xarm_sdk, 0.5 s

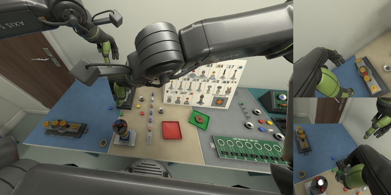R 287 125 288, -14 20 -97, 74 67 2, 0, tips 15 37 124, 16 58 125, 7 45 63, -10 42 56, -22 41 51. L 481 201 314, 0 0 -100, -100 1 0, 63, tips 15 -7 125, 24 -85 126, 6 -86 126, -10 -41 66, -22 -39 60. Base. Head 6 50. Camera 98 10 546, 63 6 -77, 10 -99 0
right.set_servo_cartesian([287.1, 124.9, 287.9, 178.5, -14.1, 132.2])
right.set_gripper_position(0)
right.move_thumb(15.3, 36.5, 124.3)
right.move_index(15.8, 58.3, 125.2)
right.move_middle(6.8, 44.6, 62.8)
right.move_ring(-9.8, 42.3, 56.0)
right.move_little(-21.9, 41.5, 51.1)
left.set_servo_cartesian([481.2, 200.5, 313.8, 179.9, -0.1, -90.3])
left.set_gripper_position(561)
left.move_thumb(15.3, -7.3, 124.5)
left.move_index(23.9, -85.5, 125.6)
left.move_middle(6.2, -85.9, 125.6)
left.move_ring(-9.8, -40.5, 65.6)
left.move_little(-21.7, -38.7, 59.7)
base.move(0.0, 0.0, 0.0)
head.move(5.8, 50.4)

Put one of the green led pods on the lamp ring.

right.set_servo_cartesian([282.7, 145.2, 189.1, 177.5, -19.3, 165.9])
right.set_gripper_position(2)
right.move_thumb(16.9, 47.9, 120.3)
right.move_index(17.9, 47.2, 121.1)
right.move_ring(-9.9, 42.5, 55.7)
right.move_little(-21.5, 41.5, 51.1)
left.set_servo_cartesian([482.1, 199.8, 313.0, 179.8, 0.0, -90.3])
left.set_gripper_position(559)
left.move_thumb(15.0, -7.1, 124.5)
left.move_index(23.9, -85.3, 125.6)
left.move_middle(6.2, -85.8, 125.7)
left.move_ring(-9.8, -40.4, 65.2)
left.move_little(-21.5, -38.8, 59.8)
